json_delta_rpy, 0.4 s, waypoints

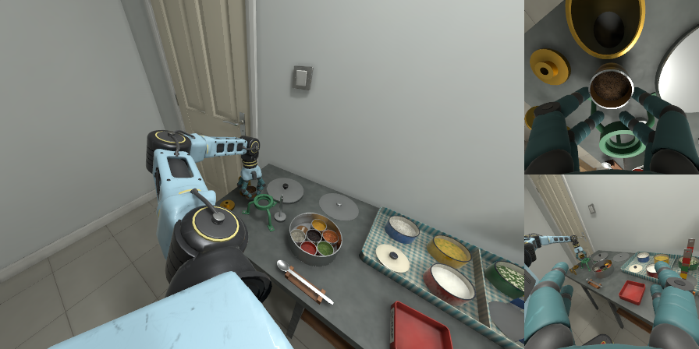R 360 -197 1148, 34 93 -15, 89 -37 -26, 112, tips 19 -66 131, 19 66 131, -19 66 131, -19 -66 131. L 280 630 879, 0 -10 -99, 100 0 0, 50, tips 19 32 131, 19 -34 131, -19 -18 129, -19 19 129. Base. Head 66 36. Camera 87 81 1402, 32 74 -59, 92 -40 0

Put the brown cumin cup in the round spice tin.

{"right": {"position": {"x": -0.3, "y": -0.2, "z": 0.0}, "index": {"index_x": 0.0, "index_y": -0.1, "index_z": 0.0}, "middle": {"middle_x": 0.0, "middle_y": -0.1, "middle_z": 0.0}, "ring": {"ring_x": 0.0, "ring_y": 0.1, "ring_z": 0.0}}, "left": {"position": {"x": 12.2, "y": -15.7, "z": 69.3}, "rotation": {"roll": 0.0, "pitch": -0.1, "yaw": -11.8}, "grip": 0.31, "thumb": {"thumb_x": 0.0, "thumb_y": -7.0, "thumb_z": -1.0}, "index": {"index_x": 0.0, "index_y": 13.0, "index_z": -2.0}, "middle": {"middle_x": 0.0, "middle_y": -3.8, "middle_z": 1.3}, "ring": {"ring_x": 0.0, "ring_y": 4.0, "ring_z": 1.2}}, "head": {"pan": -0.1, "tilt": 0.0}}
